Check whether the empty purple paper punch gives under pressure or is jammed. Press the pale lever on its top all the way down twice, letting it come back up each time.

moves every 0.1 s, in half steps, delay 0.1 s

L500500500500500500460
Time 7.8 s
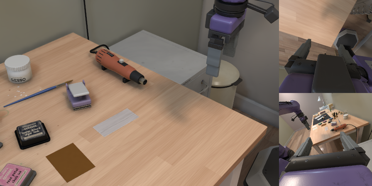C536 R589591542426518436438516577094e698597623 L549615434500600500554500584094e625556470

L486500503501498503460e490502505
L466502509503496507460e474508514
L436504514506494513460e452516523
L413506520508492517460e439520525
L392508523508490522485e433520512
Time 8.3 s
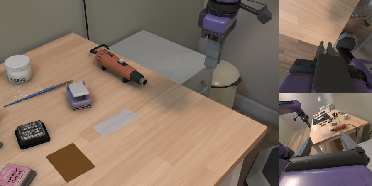C536 R589591542425518436438516577094e698597623 L542616436495600502552501586001e621557472

L378508526510488525500e435518498
L372510529512486526500e435520489
L369512530512486526500
L369516530510486528500
L369518530510486528500
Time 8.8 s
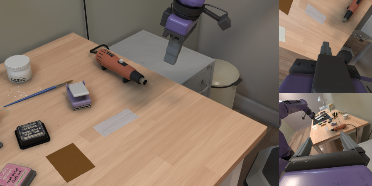C536 R589591542425518436438516577094e698597623 L516618442478597508543502590000e606562472

L370520528512486529500
L370524528512486529500
L370528528512486529500
L371534526510486528500
L376540527510486528500
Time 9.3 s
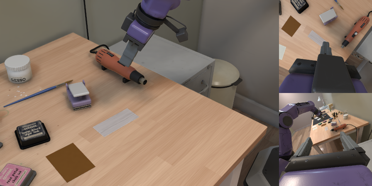C536 R589591542425518436438516577094e698597623 L489623448459590512534503594000e592569468

L378546526510486528500
L389552524510488528500e442560498
L400558522512488526500
L423556517509490523500
L443550511507490519500
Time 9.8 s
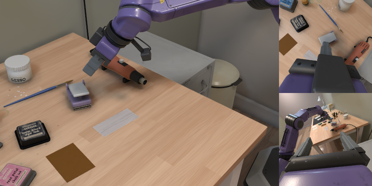C536 R589591542425518436438516577094e698597623 L465634453442580514524501597000e579581466

L465534506
L483518504502496508500
hold
hold
hold
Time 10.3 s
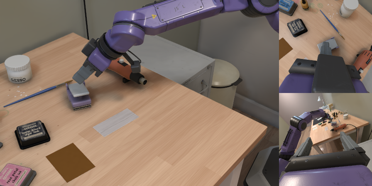C536 R589591542426518436438516577094e698597623 L459640454436576513521500598000e575586466

hold
L496512500
L493526500
L491538499
L493540500
L496540500
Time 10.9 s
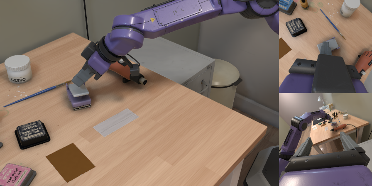C536 R589591542426518436438516577094e698597623 L458643454436575513521500598000e574588466

L498538499
L501538498
L501540498
L500540496
L500540496
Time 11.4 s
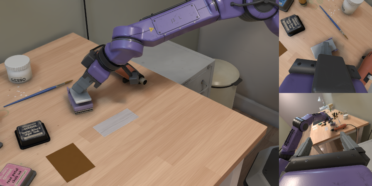C536 R590591542425518436438516577094e698597623 L458649454435574514521500598000e573590466

L498532496
L499526497
hold
hold
hold
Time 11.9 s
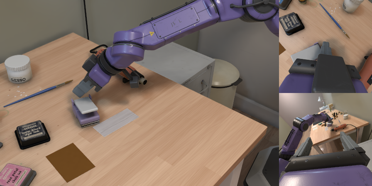C536 R590591542425518436438516577094e698597623 L458653454435575513521501598000e572591466

hold
hold
hold
L499498502
hold
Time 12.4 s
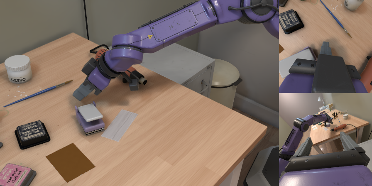C536 R589591542426518436438516577094e698597623 L458654454436575513521500598000e572591465

hold
L502498501
hold
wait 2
L500504500
L500508500e497506505
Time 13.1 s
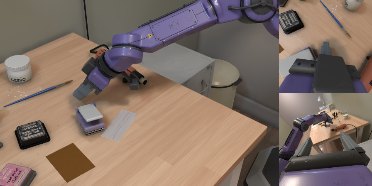C536 R589591542426518436438516577094e698597623 L458653454436575513521500598000e572591466

L500512500e497508505
L500510500e498506503
Le497504501
hold
hold
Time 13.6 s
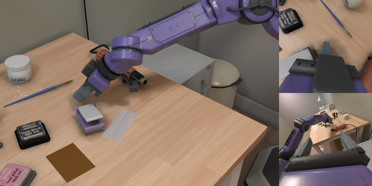C536 R589591542426518436438516577094e698597623 L458655454436575513521500598000e572592466

hold
hold
L500502500
L499504497
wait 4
L500504500
L500508500
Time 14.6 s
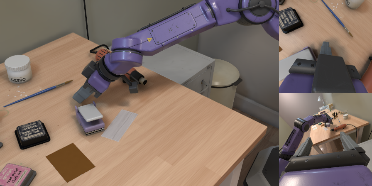C536 R589591542426518436438516577094e698597623 L458656454436575513521500598000e572592466

L500512500
L502510501
L502506501
hold
L500500500
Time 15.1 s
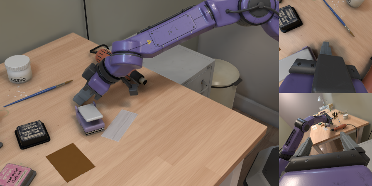C536 R589591542426518436438516577094e698597623 L458658454436575513521500598000e571593466

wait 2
L500504500
L500508500
L500510500
L500510500
hold
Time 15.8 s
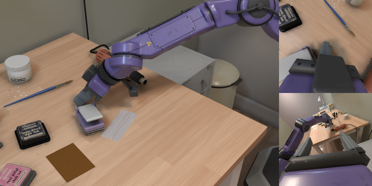C536 R589591542426518436438516577094e698597623 L458659454436575513521500598000e571593466

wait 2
L500506500
L500510500
L500514500
L500516500
L500518500
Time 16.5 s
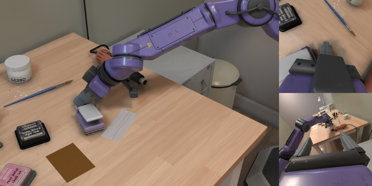C536 R589591542425518436438516577094e698597623 L458660454435575513521500598000e571593466

hold
hold
L500500500506496494500
L501480503513490491500
L503450499518484490500
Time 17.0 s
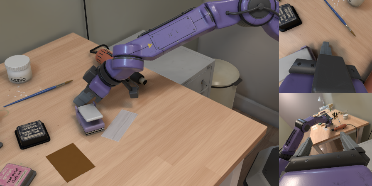C536 R589591542425518436438516577094e698597623 L458660454435575514520500598000e571593465

L505420492523478491500
L513406475526474488500
L522410459529472488522e514468478
L528424437530472486500
L534438425530470486500
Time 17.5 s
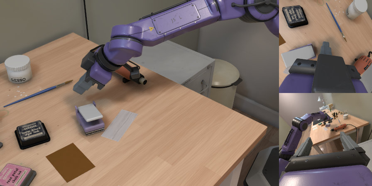C536 R589591542426518436438516577094e698597623 L459645451439577516504482598009e573588463

L540458412530470486500
L542476408530470486500
L540496409529472488500
L536510418525476490500
L528522437522480492500
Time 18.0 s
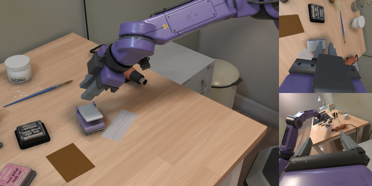C536 R589591542426518436438516577094e698597623 L467636433442579521480462590022e577582453

L520526458516484494500
L510520478
hold
hold
hold
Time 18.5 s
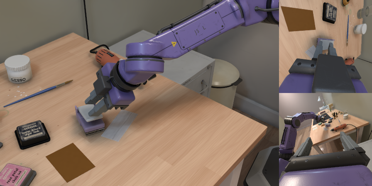C536 R589591542426518436438516577094e698597623 L471641424443579524469453583022e577582447

L500510496500500500500
L501520491e493508500
L498530492
L496532495
L495528504
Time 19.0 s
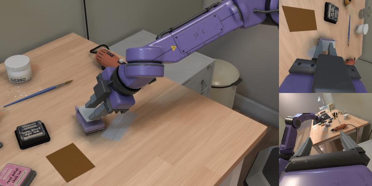C536 R589591542426518436438516577094e698597623 L471643423443579524469453583022e576583446

L494522510
L493514519
L490508527
L486504536
L483502544
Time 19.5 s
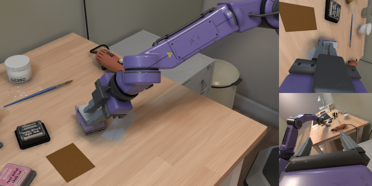C536 R589591542426518436438516577094e698597623 L470648425443579524469453583022e575585447

L480500554
L478498560
L477500561
L477500561
L478500560
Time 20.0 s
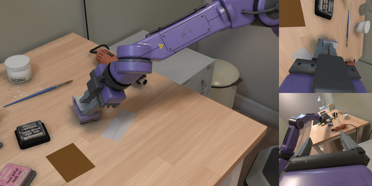C536 R589591542425518436438516577094e698597623 L466648436443579523469453583022e573586453

L480500554
L483498544e493514526
L487500535
L492498523
L495500516
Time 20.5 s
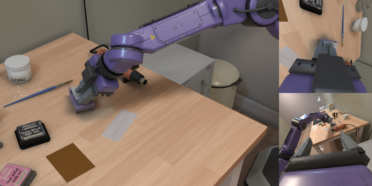C536 R589591542426518436438516577094e698597623 L462648447443579524469453583022e572589458

hold
hold
hold
L500502500
L501508498
L501514498
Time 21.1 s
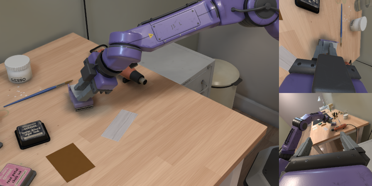C536 R589591542426518436438516577094e698597623 L461648449443579524469453583022e572590459

L502522497
L500530496
L500534496
L499536497
L499538497
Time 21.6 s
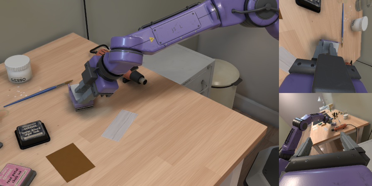C536 R589591542425518436438516577094e698597623 L461651449442578524470452582023e571590459

L499538497
L499536497
hold
hold
hold
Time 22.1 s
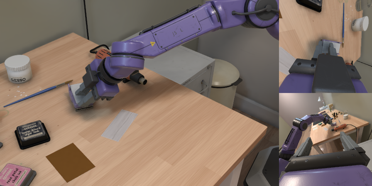C536 R590590542425517436438516577094e698597623 L461652448441577525470451582023e571591458

L498522499
L500510500
L500496500
L499482502
L498476499
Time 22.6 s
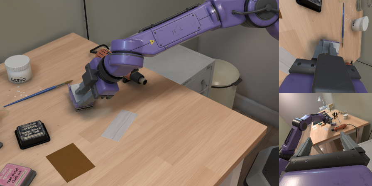C536 R589591542425518436438516577094e698597623 L461651449442578525470452582023e571590458

L500476496
L501480491
L503480492
L502486497
R502500501 L500498500
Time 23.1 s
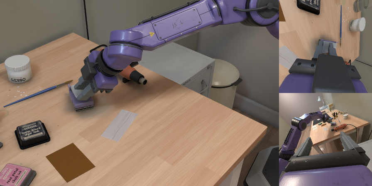C536 R589591542426518436438516577094e698597623 L461646448443579524469453583022e572589458

L498512503
L497522508
L498530506
L500536504e493514507
L501540498e493516507
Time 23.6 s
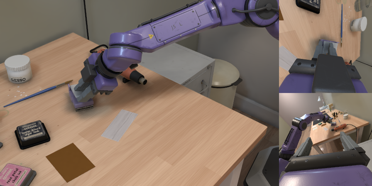C536 R589591542426518436438516577094e698597623 L461649449443578524469453583022e572590458

L502544497
L499544497
L499542497
hold
hold
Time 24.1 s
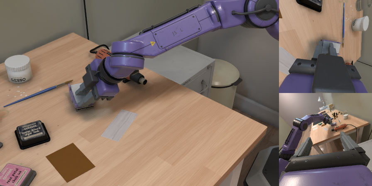C536 R590590542425517436438516577094e698597623 L461652448441577525470451582023e571591459

hold
L498524499
L498510499
L497494501
L497478501
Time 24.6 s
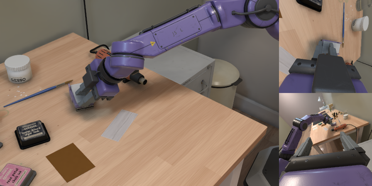C536 R590591542425518436438516577094e698597623 L461652448442577525470451582023e571591458

L500466496
L504458486
L510442478
L516424475498500499540
L525414480500500500540
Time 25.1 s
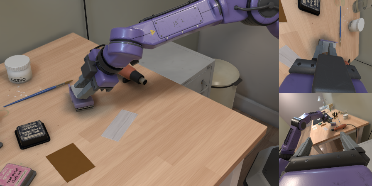C536 R589591542426518436438516577094e698597623 L462643446443579524469453583022e573588458

L529416485500500500540e526460500
L531422489500500500539e528462504
L530430493
L527442496
L520456499
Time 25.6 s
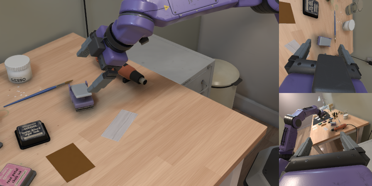C536 R589591542426518436438516577094e698597623 L468626444443579524469453583094e578580457

L513474499
hold
hold
hold
hold
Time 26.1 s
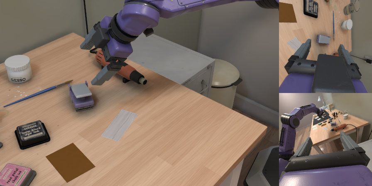C536 R589591542426518436438516577094e698597623 L470622443443579524469453583094e581577457

hold
hold
hold
hold
hold
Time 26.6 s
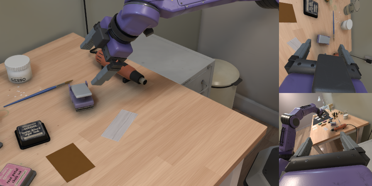C536 R589591542426518436438516577094e698597623 L470622443443579524469453583094e581577457

done
